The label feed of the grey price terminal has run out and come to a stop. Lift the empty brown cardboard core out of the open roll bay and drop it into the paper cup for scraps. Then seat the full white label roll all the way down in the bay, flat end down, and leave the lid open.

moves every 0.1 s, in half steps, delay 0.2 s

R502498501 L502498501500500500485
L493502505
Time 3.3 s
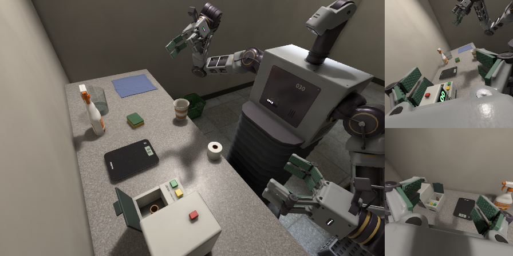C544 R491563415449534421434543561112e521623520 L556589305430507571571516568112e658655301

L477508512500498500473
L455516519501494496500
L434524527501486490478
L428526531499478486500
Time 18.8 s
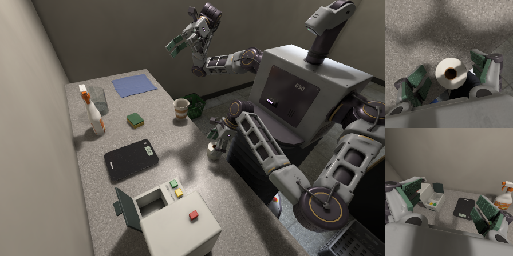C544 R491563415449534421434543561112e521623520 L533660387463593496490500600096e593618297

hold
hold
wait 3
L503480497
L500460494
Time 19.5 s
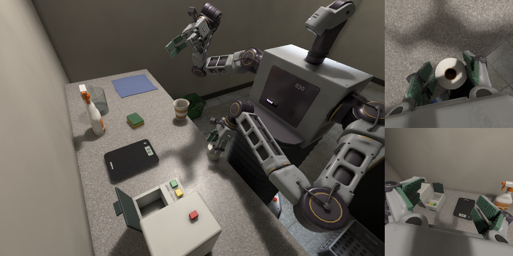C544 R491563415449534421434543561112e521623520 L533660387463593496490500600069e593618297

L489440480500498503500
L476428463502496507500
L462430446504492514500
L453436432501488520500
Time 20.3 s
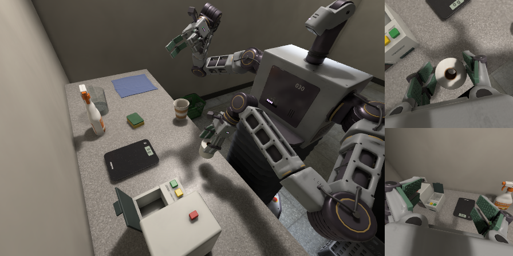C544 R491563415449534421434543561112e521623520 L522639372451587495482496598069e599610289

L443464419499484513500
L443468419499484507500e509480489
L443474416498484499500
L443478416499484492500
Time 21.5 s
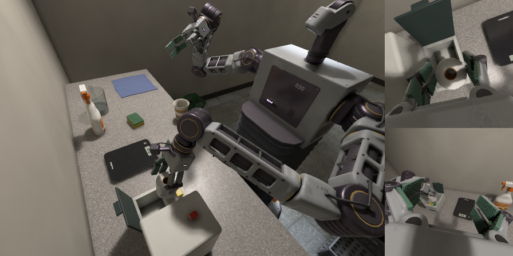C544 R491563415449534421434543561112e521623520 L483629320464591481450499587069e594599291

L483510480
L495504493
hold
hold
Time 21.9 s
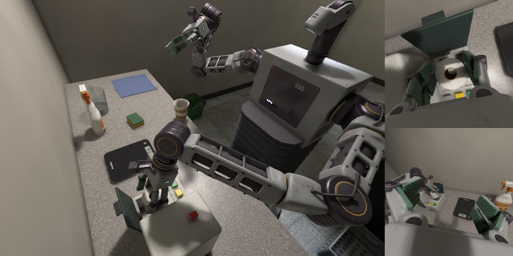C544 R491563415449534421434543561112e521623520 L474633310468593481448500585069e589598295

L503496500
hold
L503498500
L503510500
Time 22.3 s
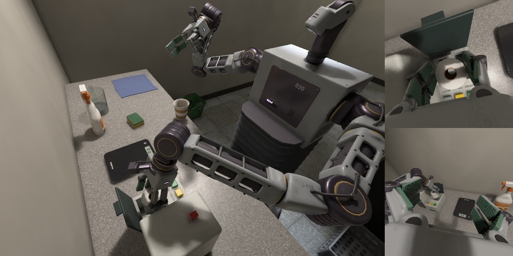C544 R491563415449534421434543561112e521623520 L474634310468593481448500585069e589598295

L504528498
L504546498
L501554498
L503554500
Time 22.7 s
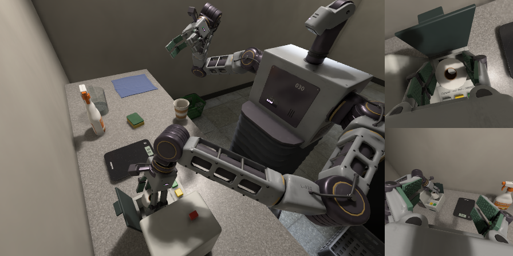C544 R491563415449534421434543561112e521623520 L474637310468593481448500585069e589600295

L504546501
L506534500
L504522498
L503518500
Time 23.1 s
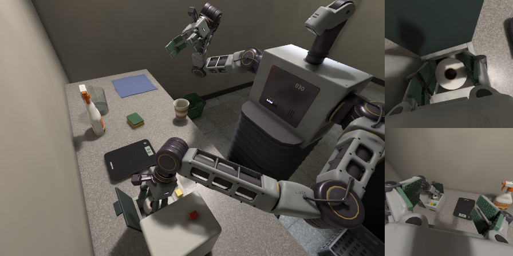C544 R491563415449534421434543561112e521623520 L474649310468593481448500585069e590605295

L504518501
L504518501
L504516498
L503508500
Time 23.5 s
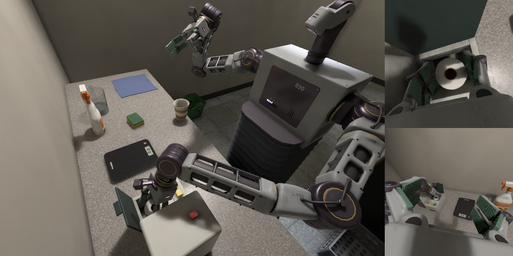C544 R491563415449534421434543561112e521623520 L474655310468593481448500585069e590607296

L503502500
hold
hold
L503500500500500500508
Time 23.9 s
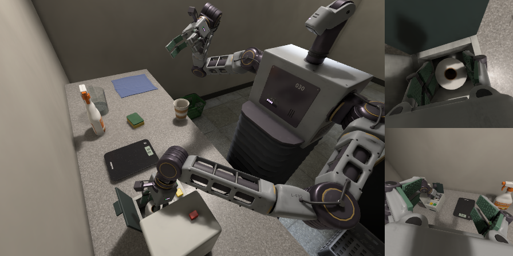C544 R491563415449534421434543561112e521623520 L474657310468593481448500585069e590608296

L503498500500500500510
L503498500500500500504
L503494500
L504484498
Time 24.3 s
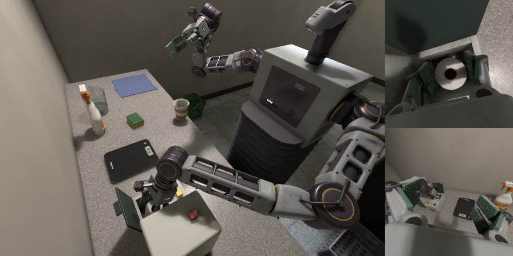C544 R491563415449534421434543561112e521623520 L474657310468593481448500585073e590608296

L503468500
L503450500
L506442502
L513428509500500506500
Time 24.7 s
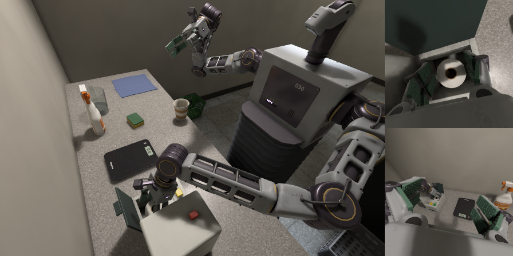C544 R491563415449534421434543561112e521623520 L474654310468593481448500585074e590607296

L523416520502502513500
L536420534506504518500
L549428548507504522521
L558434555508504528500
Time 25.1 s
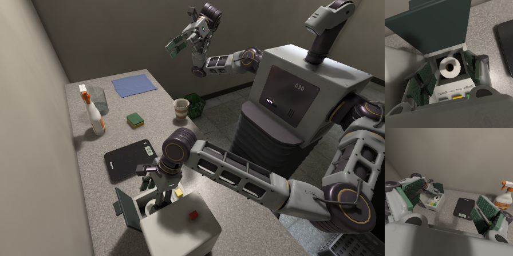C544 R491563415449534421434543561112e521623520 L477637314462591482449496586074e592602292

L564440561508504528536
L564450561507504525500
L559456557506502521500
L546468545504502514500
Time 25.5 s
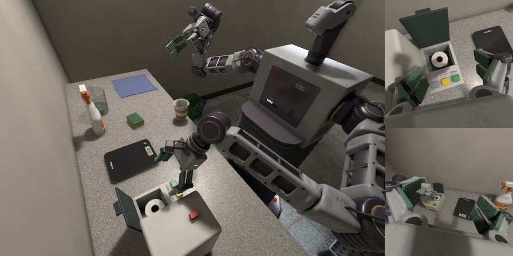C544 R491563415449534421434543561112e521623520 L489624326444582487454482587111e604603284

L532478530
L519488514502500501500
L509494505
hold
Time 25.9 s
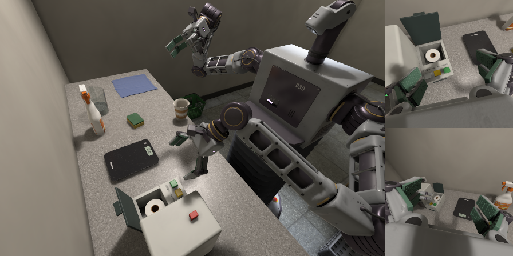C544 R491563415449534421434543561112e521623520 L498618334436576489456476587112e610604281

hold
hold
hold
hold
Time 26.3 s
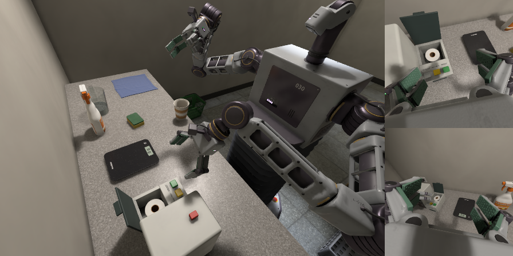C544 R491563415449534421434543561112e521623520 L498617334437577490456475586112e610604281

hold
hold
hold
hold
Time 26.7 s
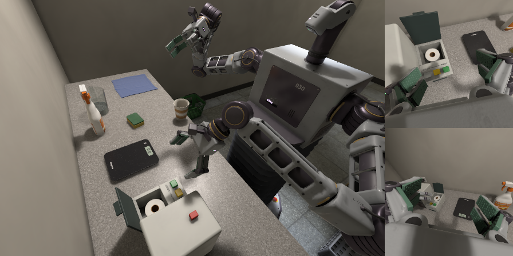C544 R491563415449534421434543561112e521623520 L498617334437577490456475587112e610604281

done
